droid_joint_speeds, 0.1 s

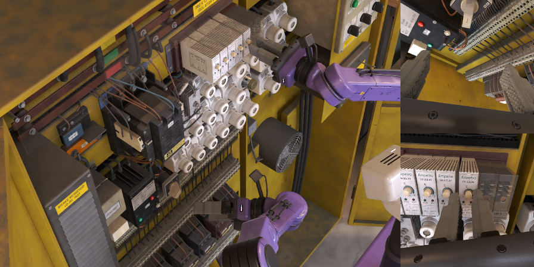R joints 154 51 72 107 40 71 34, 553 -204 1426, 100 0 0, 0 -97 23, 17. L joints 146 0 55 115 37 111 32, 507 59 1092, 85 46 -26, 1 -49 -87, 94. Torso joints 697. Camera -92 671 2351, 46 -47 -75, -76 -65 -6

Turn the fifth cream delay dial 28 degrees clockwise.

[-0.06, -0.05, -0.01, -0.09, -0.01, -0.07, 0.02, 0.82, 0.00, -0.01, 0.01, 0.00, 0.00, 0.01, 0.00, 0.00, 0.000]
